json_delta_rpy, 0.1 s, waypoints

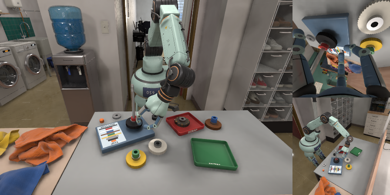R 534 -65 93, -12 -49 -86, 97 -23 -1, 70, tips 0 -98 139, 13 8 146, -14 8 147. Base. Camera 1043 -61 480, -89 1 -46, 1 100 0

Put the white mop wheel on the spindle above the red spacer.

{"arm": {"position": {"x": 55.0, "y": 29.2, "z": -23.8}, "rotation": {"roll": 0.1, "pitch": -0.3, "yaw": 0.2}, "grip": 0.50, "thumb": {"thumb_x": 0.0, "thumb_y": 0.3, "thumb_z": 0.3}, "index": {"index_x": -0.5, "index_y": 0.9, "index_z": -0.4}, "middle": {"middle_x": -0.1, "middle_y": 1.1, "middle_z": -0.5}}, "base": {"forward": 0.3, "left": 0.0, "turn_left": 0.0}}
